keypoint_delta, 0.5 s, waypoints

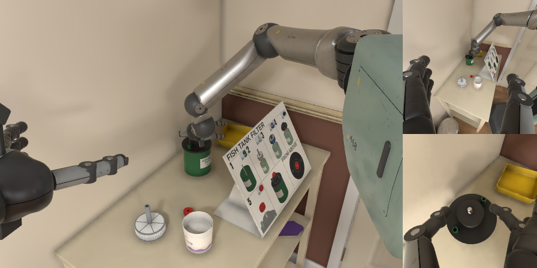R -41 720 1121, -13 62 78, 99 0 16, 67, tips 0 -43 145, 23 102 129, 0 42 146, -23 99 133. L -194 278 392, 20 29 94, 97 7 -23, 126, tips 0 76 145, 23 -74 147, 0 -74 147, -23 -74 147. Base. Camera 1713, -2 54 84, 100 3 0

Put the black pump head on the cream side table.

R500529501495501497504501500t500500500i500500500m500500500r500504496 L500500500499500500499500500 B500500500
